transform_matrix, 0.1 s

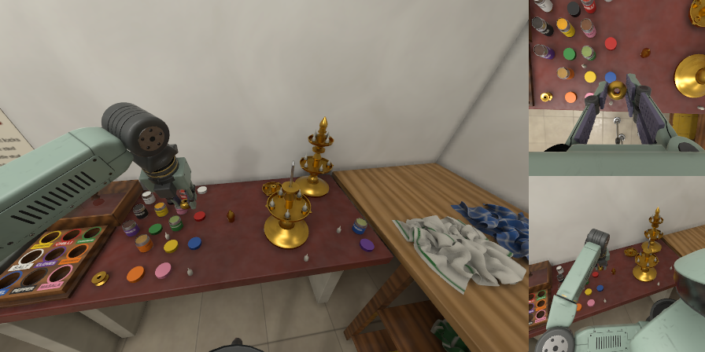R 651 43 233, 34 -6 -94, -20 -98 0, 29. Base. Camera 238 -32 567, 76 -29 -58, -36 -93 0
matrix: 0.921 -0.198 0.336 0.651 -0.188 -0.980 -0.065 0.043 0.342 -0.004 -0.940 0.233; gripper: 0.029
base: 0.000 0.000 0.000

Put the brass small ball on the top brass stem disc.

matrix: 0.920 -0.201 0.335 0.637 -0.188 -0.980 -0.071 -0.005 0.343 0.002 -0.939 0.251; gripper: 0.021
